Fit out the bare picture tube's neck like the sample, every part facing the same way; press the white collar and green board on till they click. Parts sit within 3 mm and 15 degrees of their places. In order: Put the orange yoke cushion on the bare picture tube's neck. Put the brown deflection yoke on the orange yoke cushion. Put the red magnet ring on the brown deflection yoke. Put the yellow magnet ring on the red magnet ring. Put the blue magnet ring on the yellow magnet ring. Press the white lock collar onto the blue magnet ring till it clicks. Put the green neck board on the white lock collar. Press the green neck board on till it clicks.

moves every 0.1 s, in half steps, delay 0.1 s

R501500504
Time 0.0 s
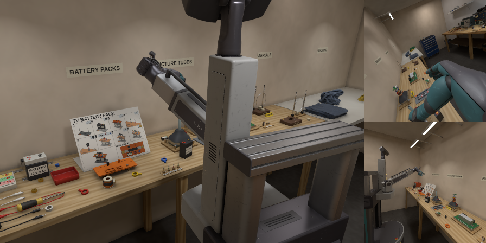C521 R488577601502550587600504496093t515490622i521603619m504605623r487605619l472601598e477565542

B503496500
B509487500
B518475500
B527463500
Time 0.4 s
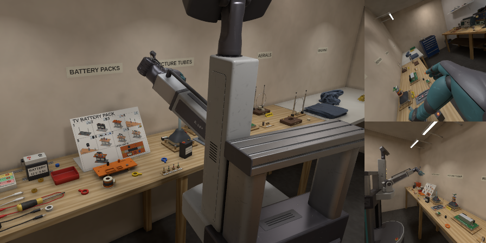C521 R491576606502549587600503496093t515490622i521603619m504605623r487605619l472601598e481565548

B533455500
B535452501
R500500500 B534453501
B531458500
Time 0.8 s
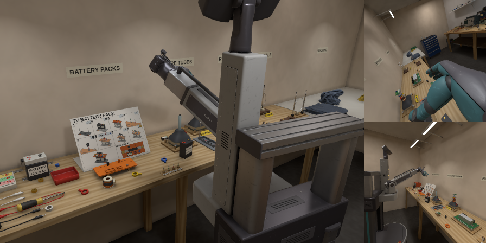C521 R502577627501550587600504496093t515490622i521603619m504605623r487605619l472601598e492565568

B524467500
B516478500
hold
hold
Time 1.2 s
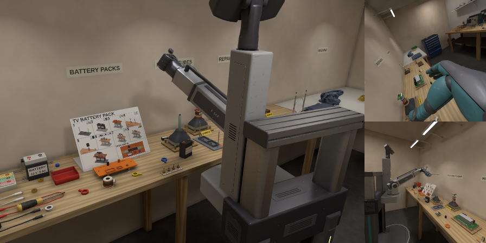C521 R509577639501550587600504496093t515490622i521603619m504605623r487605619l472601598e497565579

hold
hold
hold
hold
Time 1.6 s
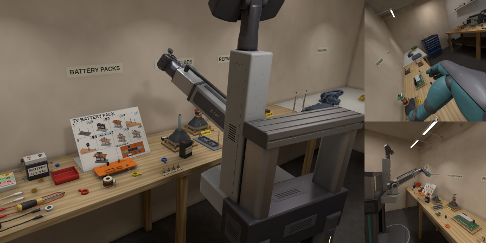C521 R508577637502549587600504496093t515490622i521603619m504605623r487605619l472601598e497565579

hold
R503502503
R508508505498500501500
R517516506
R532532512494500500500
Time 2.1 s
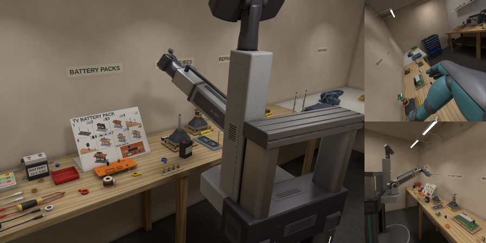C521 R509578638501550587600504496093t515490622i521603619m504605623r487605619l472601598e499566579

R549548516491500499500
R563564520487500500500
R571572521485500499500
R577578523485500499500
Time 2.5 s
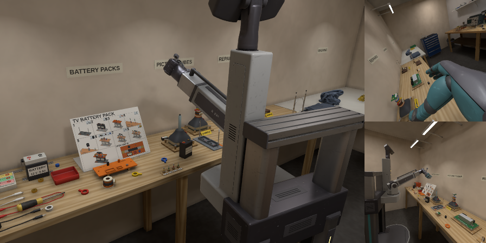C521 R519589641501556583600503496093t515490622i521603619m504605623r487605619l472601598e509574583

R577580525485500499500
R579582524485500499500
R579580524485500499500
R578580523485500501500
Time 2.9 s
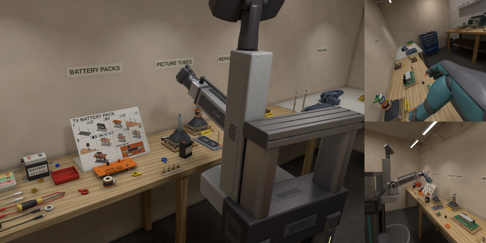C521 R535606645502564577600502496093t515490622i521603619m504605623r487605619l472601598e523585587

R577580523484500502500
R577582523483500500500
R577582525485500499500
R579580524485500499500
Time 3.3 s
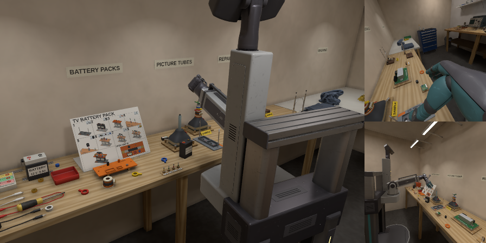C521 R551623650501572569600502497093t515490622i521603619m504605623r487605619l472601598e537596593

R579580524485500499500
R577582525485500499500
R575582524485500499500
R575584524485502499500
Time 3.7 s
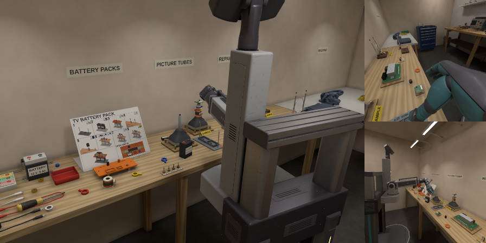C521 R568640654501579562600502497093t515490622i521603619m504605623r487605619l472602598e550607599

R572586523487502498500
R570588523489500498500
R568588522489500500500
R565588521491500499500
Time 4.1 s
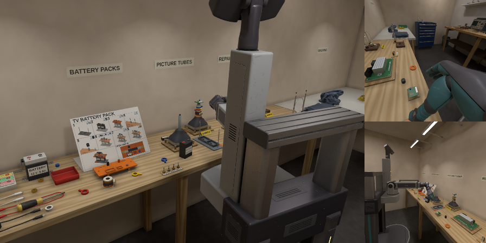C521 R583659658501584554600501497093t515490622i521603619m504605623r487605619l472602598e561620605

R558584519491500499500
R549572516
R538560512496502499500
R526540508
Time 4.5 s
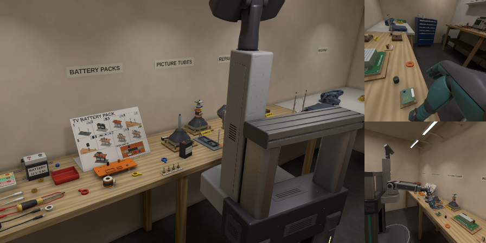C521 R594675661501586550600500497093t515490622i521603619m504605623r487605619l472602598e569631610

R513524506497500499500
R506510504
hold
hold
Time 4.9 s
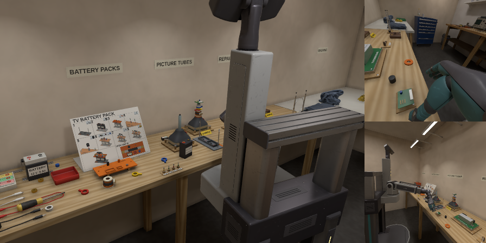C521 R597680662502587549600500496093t515490622i521603619m504605623r487605619l472602598e571634611

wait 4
R499500503
hold
hold
hold
Rm500499500
Ri498500500m500488501r500493502l500499501
Ri496500500m500458493r500469502l501484506
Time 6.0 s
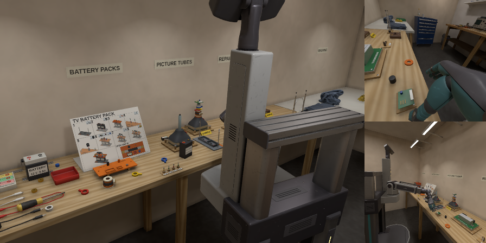C521 R597679662502587549600500496093t515490622i521603619m504602623r487604620l472601599e571634611

Ri495500500m501445481r502440484l505455503
Rm502451469r503438461l508440484
Rr501461458l508453470
Rm501490486r501487474l505477474
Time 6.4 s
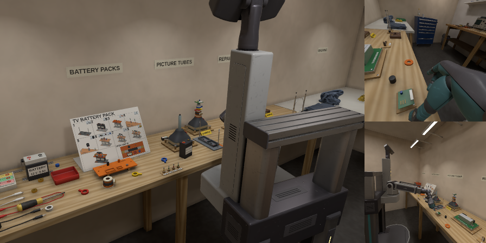C521 R597679662502587549600500496067t515490622i516603619m506541596r490534588l479540588e571634611

Rm501496493r501498494l502493484
Rm500498494r501499498l502498496
R504502505500498500500t500504500i500497501r501500498l502499495
R512500509500494500500t500507500i499494502
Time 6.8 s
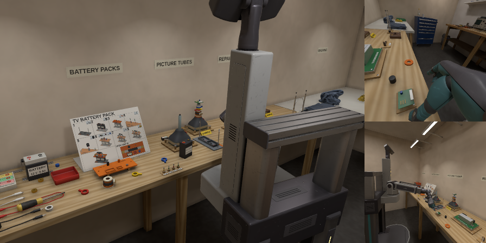C521 R597679663502587549600500497064t515491622i516603619m506537588r491531580l481533574e571634611

R524500515500488500500t500510500i499491502
R542498523500482500500t500510500i500490503l501500499
R559498534500474500500t500509496i500491498
R570498540500466500500t500510490i500492493
